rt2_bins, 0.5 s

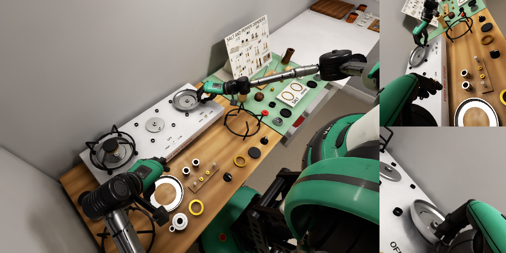R 576 -125 108, 39 23 -89, 77 45 45, 0, tips 14 41 122, 22 53 125, 4 53 125, -10 43 56, -22 42 51. L 347 324 243, 0 0 -100, -35 94 0, 96, tips 15 12 123, 21 -106 124, 4 -106 125, -13 -107 122, -28 -104 102. Base. Camera 157 390 790, 40 -43 -81, -71 -71 2

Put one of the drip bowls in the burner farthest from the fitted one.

0 127 129 122 134 118 129 255 128 128 128 128 128 128 128 128 128 128 128 128 128 128 128 128 128 128 128 128 128 0 128 128 128 128 128 128 128 128 128 128 128 128 128 128 128 128 128 128
